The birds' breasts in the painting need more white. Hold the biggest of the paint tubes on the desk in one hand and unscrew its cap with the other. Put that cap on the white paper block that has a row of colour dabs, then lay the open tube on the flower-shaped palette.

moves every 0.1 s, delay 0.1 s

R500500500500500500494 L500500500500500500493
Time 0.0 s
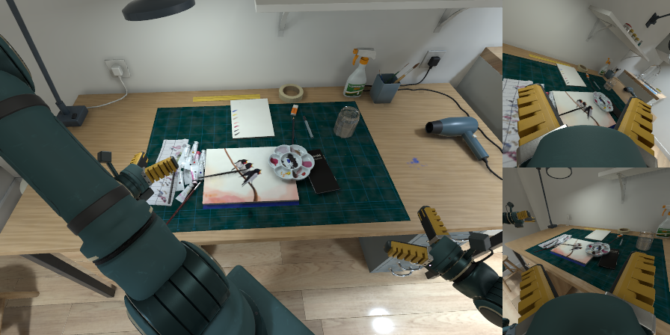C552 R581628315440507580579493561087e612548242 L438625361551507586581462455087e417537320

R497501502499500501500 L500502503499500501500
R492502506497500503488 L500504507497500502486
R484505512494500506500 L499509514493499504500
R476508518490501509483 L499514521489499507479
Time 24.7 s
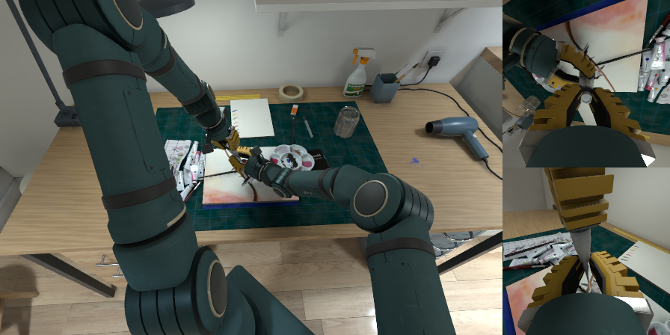C552 R486657388426518565559472575009e553589304 L480641387531595511407527525011e451527333

L500500500483446494504
L500500500482446494500
L500501500482445493500
L500501500483446494500
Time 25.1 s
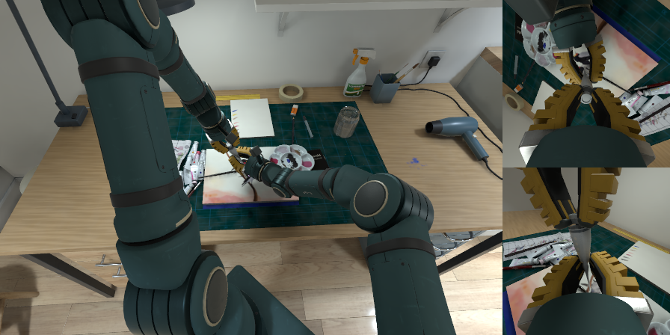C552 R486657388426518565559472575009e553589304 L480641387530595511422531446011e457526333

L500500500482446494500
L501500500482446494500
L501500500482445493500
L500500500483445494500
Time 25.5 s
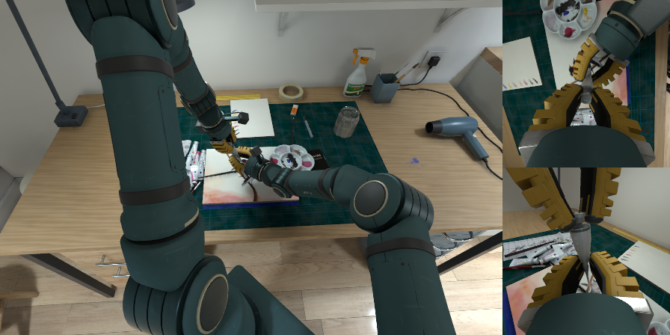C552 R486657388426518565559472575009e553589304 L480641387530595510487515402012e462525334

L500501500483446494500
L500501500482445494500
L500500500482446494500
L500500500483446494500
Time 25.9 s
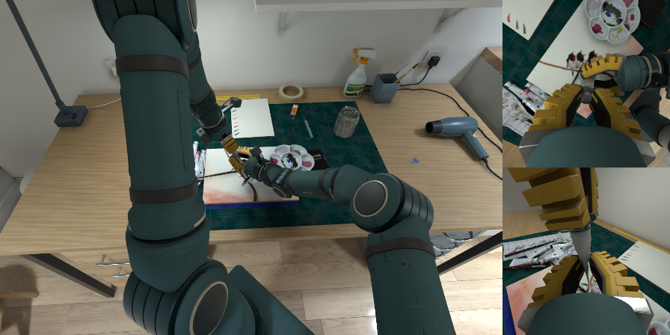C552 R486657388426518565559472576009e553589304 L480641387530595510561489421012e469525334

L500500500483445494500
L501501500482445494500
L501501500482446494500
L500500500484449494500
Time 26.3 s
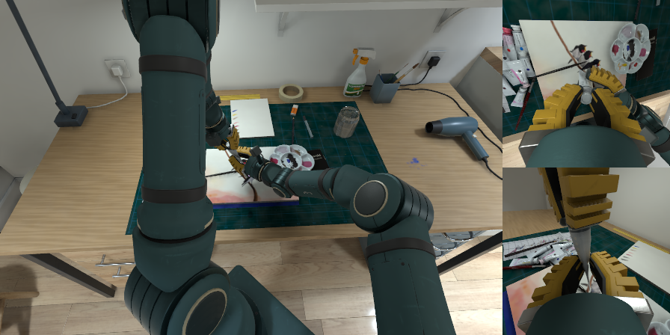C552 R486657388426518565559472575009e553589304 L480641387530595510595470492012e476525334

L499499500490468496500
L499498500496487498500
L499497500
L499495499
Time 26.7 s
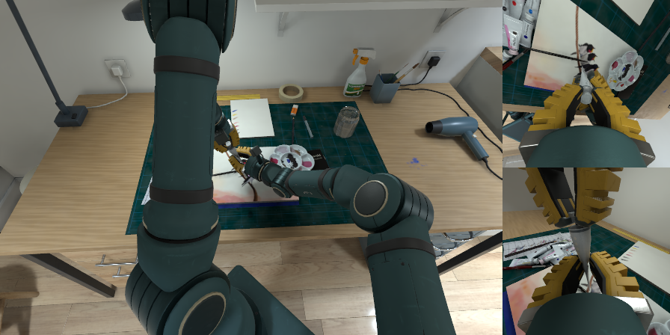C552 R486657388426518565559472575009e553589304 L480640387531595511589467532011e480526334

L498495499
hold
L499498500
L500499500
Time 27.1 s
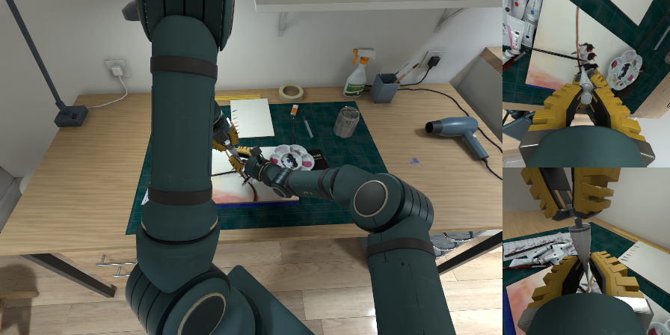C552 R486657388426518565559472575009e553589304 L479639387531594511589467532011e480525333

hold
hold
L499497501
L498493502500500501500
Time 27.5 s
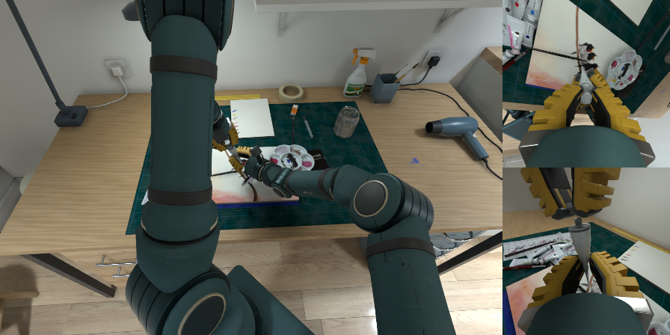C552 R486657388426518565559472575009e553589304 L479638387531595511589467532011e480525333

L499490510501502502500
L501491520501504503500
L504497532502506505500
L506504541503507507500
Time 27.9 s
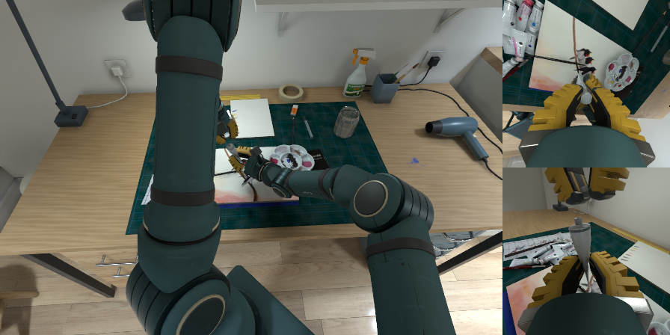C552 R486657388426518565559472575009e553589304 L479635393528595511591470528011e481525333

L508512544504508507500
L508520544504508507500
L508527542504508507500
R500500500498500502500 L508530541504507507500
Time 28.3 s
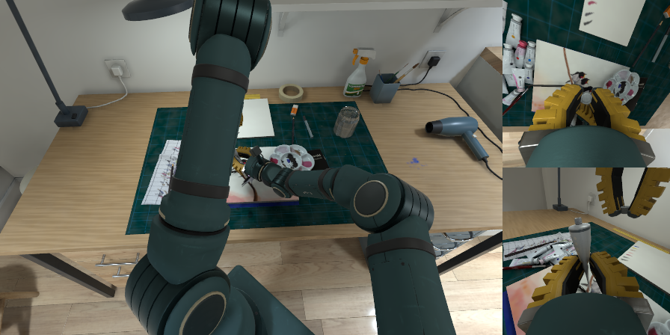C552 R486657388426518565559472575009e553589304 L482641411520597512596479516011e490536342

R500500500486503512500 L507531541504507507500
R500500500473507523500 L508532541504507506500
R500500500466508529500e509505498 L508532540504508506500
R500500500465508531500 L508532540504508506500
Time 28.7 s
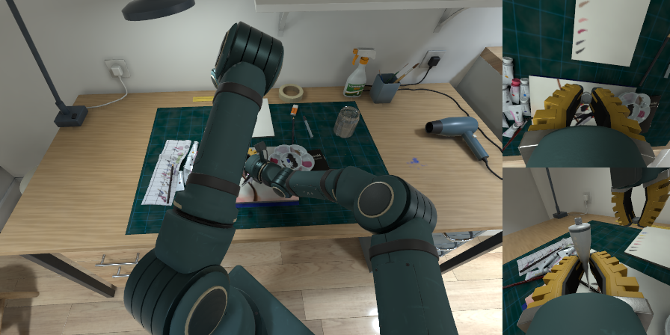C552 R486657388426518565567505574009e555590304 L486653428512598515599487505011e496554353

R500500500465508531500 L507532539504507506500
R501500500464509531500 L506532538504506506500
R500500500464509531500e507505499 L505530532504506505500
R500500500464509531500 L504527526503505504500
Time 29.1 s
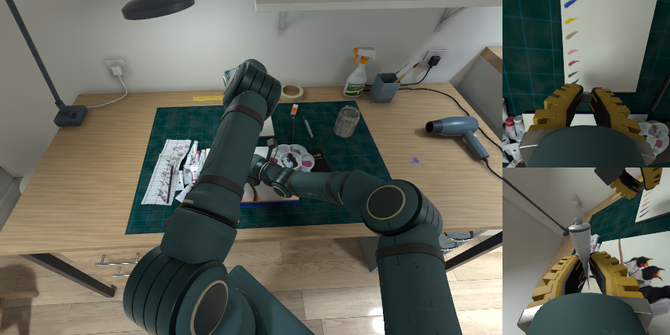C552 R486656388426518565558566548009e559593303 L489666443505598518600496494011e497575360

R500500500465508531500 L502520518502503503500
R500500500467508529500 L501514510
R500500500479505518500 L501506505
R500499499492502507500 L500502501501500500500
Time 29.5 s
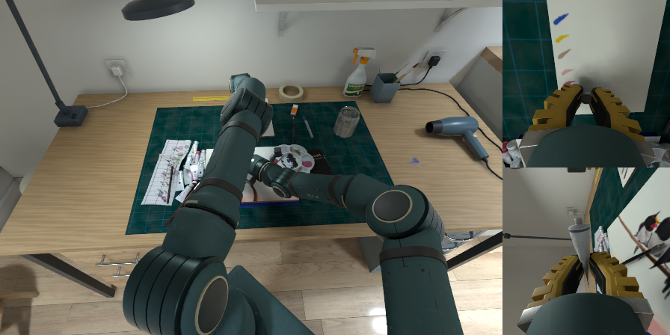C552 R486657388426518565525597502009e561596302 L490674450502598520600500490011e494591363

R500499500499500501500
L500500500
hold
hold
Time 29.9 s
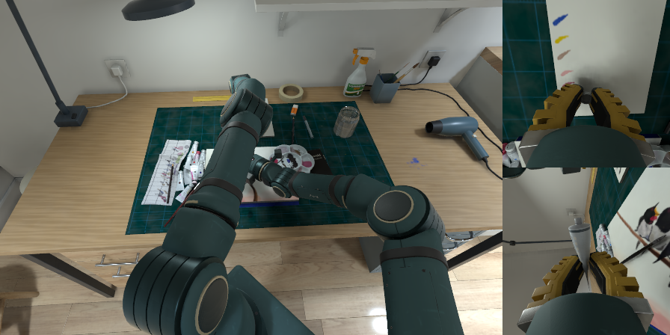C552 R486657388426518565523597499009e562597302 L490674450502598521600500490011e494592363

L500502501
L500505501
L499509501
L500510500
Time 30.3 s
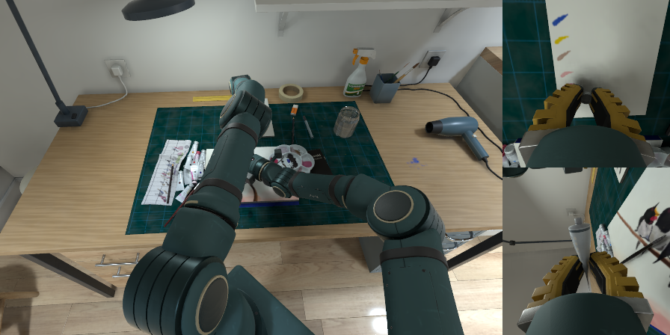C552 R486657388426518565523597499009e562596302 L490675450502598521600500490011e494593363

L500510500
L500508501
L499506501
L500504500500500500523
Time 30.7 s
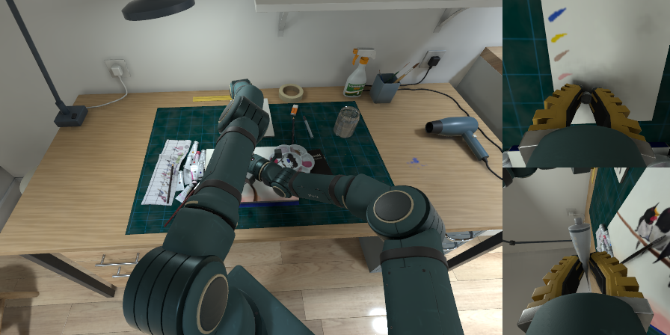C552 R486657388426518565523597499009e562596302 L490679450502598521600500490011e493597363

hold
hold
hold
hold
